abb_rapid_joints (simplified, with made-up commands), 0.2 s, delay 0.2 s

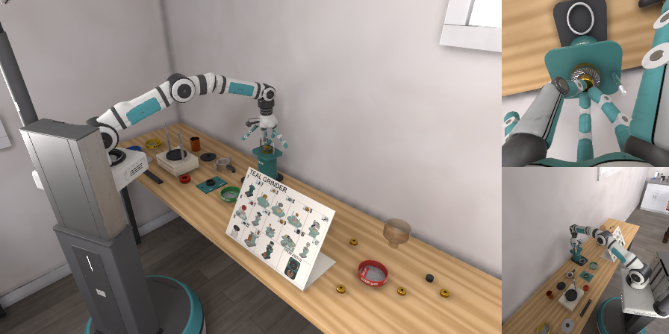R joints 39 64 45 0 71 -36, 630 -458 213, 0 0 -100, 100 -6 0, 7, tips 0 -11 147, 113 -37 129, 7 9 147, -7 9 147, -113 -36 129. Torso joints 773. Base. Camera -812 -1011 983, 79 35 -51, 39 -92 -4
MoveAbsJ [38.8,63.8,45.3,-0.1,70.7,-35.6], v10, fine, tool0;
g_MoveTo 6.8;
Set_thumb [0.0,-11.1,146.8];
Set_index [113.1,-36.6,128.9];
Set_middle [7.0,9.1,146.8];
Set_ring [-7.2,9.2,147.0];
Set_little [-112.7,-36.5,129.2];
Set_torso [772.8];
Set_base [0.0,0.0,0.0];

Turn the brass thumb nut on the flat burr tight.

MoveAbsJ [38.8,63.5,45.8,0.0,70.0,-70.0], v10, fine, tool0;
g_MoveTo 6.1;
Set_thumb [0.0,-11.9,147.7];
Set_index [113.1,-36.6,129.1];
Set_middle [6.0,9.4,146.7];
Set_ring [-5.3,9.5,146.5];
Set_little [-113.2,-36.9,128.8];
Set_base [-0.2,-0.1,0.0];
